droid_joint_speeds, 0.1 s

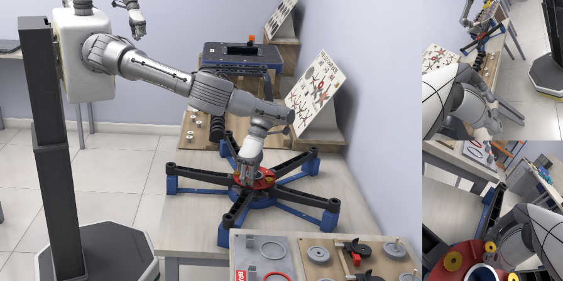R joints 57 74 -77 84 -100 101 -14, 478 -497 872, 0 -1 -100, -79 -61 0, 16, tips 16 34 134, 27 67 135, 7 67 135, -11 45 61. L joints 81 119 -91 103 145 -77 -90, 365 579 1092, 0 0 -100, -17 99 0, 4, tips 17 -36 122, 19 -66 124, 7 -47 80, -11 -43 71. Torso joints 758. Base. Camera -117 -1516 1620, 36 81 -46, 92 -38 4

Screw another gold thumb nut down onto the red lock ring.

[-0.28, -0.09, 0.32, -0.80, 1.01, 0.07, 1.26, 0.98, 0.000, 0.000, 0.000, 0.000, 0.000, 0.000, 0.000, 0.000, 0.000, 0.000, 0.000, 0.000, 0.00, 0.00, 0.00, 0.00, 0.00, 0.00, 0.00, 0.96, 0.000, 0.000, 0.000, 0.000, 0.000, 0.000, 0.000, 0.000, 0.000, 0.000, 0.000, 0.000, 0.000, 0.000, 0.000, 0.00]
